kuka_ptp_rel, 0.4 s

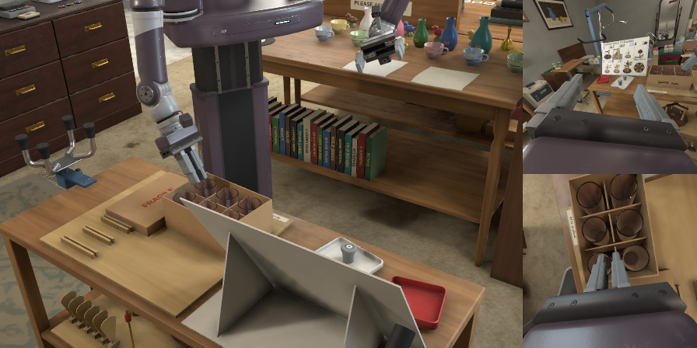R joints 28 27 85 58 105 26 22, 412 -270 123, 44 25 -87, 46 -89 -2, 13. L joints 61 55 35 113 -93 -84 135, 349 251 303, 83 -56 -7, -54 -76 -37, 94. Torso joints 883. Base. Camera 1592 -537 796, -82 30 -49, 37 93 -5

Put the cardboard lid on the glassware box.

R: PTP_REL {A1 0.03, A2 -5.50, A3 -1.26, A4 5.76, A5 -2.08, A6 -0.22, A7 2.28}
L: PTP_REL {A1 -0.08, A2 -0.05, A3 0.00, A4 0.06, A5 0.08, A6 -0.01, A7 -0.02}
